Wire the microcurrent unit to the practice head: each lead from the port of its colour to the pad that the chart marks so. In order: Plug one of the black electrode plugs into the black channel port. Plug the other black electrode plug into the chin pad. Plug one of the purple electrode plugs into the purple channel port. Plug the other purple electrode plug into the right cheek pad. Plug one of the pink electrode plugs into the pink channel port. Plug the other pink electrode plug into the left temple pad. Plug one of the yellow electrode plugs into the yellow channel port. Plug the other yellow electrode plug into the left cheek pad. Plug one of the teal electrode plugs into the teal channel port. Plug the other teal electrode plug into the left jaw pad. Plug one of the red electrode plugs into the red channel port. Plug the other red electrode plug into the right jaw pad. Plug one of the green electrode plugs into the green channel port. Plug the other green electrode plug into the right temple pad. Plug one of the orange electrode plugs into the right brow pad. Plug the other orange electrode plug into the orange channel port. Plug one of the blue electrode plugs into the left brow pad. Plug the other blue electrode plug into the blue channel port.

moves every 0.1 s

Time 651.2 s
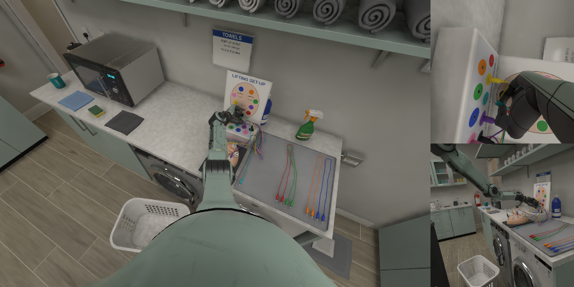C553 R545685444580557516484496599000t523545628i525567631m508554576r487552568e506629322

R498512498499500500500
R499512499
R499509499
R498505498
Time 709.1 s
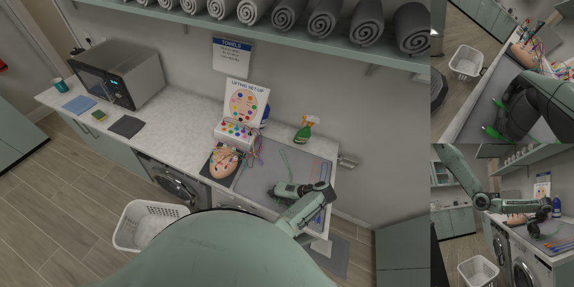C553 R586723334504600502416502554007t522538629i524574629m508553589r487548580e543651273

Ri499501502
hold
Rt500502500i499500501
Rt500505500i500497501
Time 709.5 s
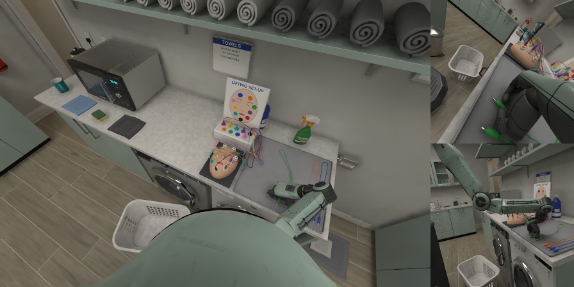C553 R586723334503600502416502554006t522538629i524574630m508553589r487548580e544651273

Ri500496501
Rt500504500i500496501
Rt500503500i500496501
Rt500499500i500499500
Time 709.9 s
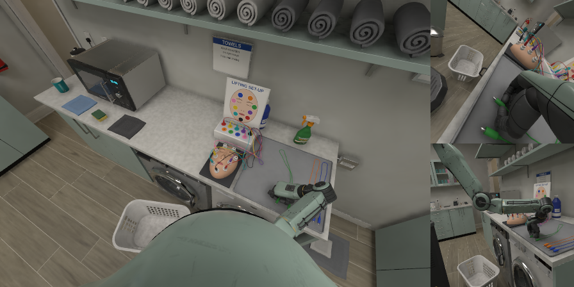C553 R586723334503600502416502554000t522542629i524570631m508553589r487548580e544651273

R500502500t500501498i500498499m500500498r500500498
Rt501503497i501497498m500499496r500500496
R500501500
R500498500t501504499i501497499m500500496r500500496
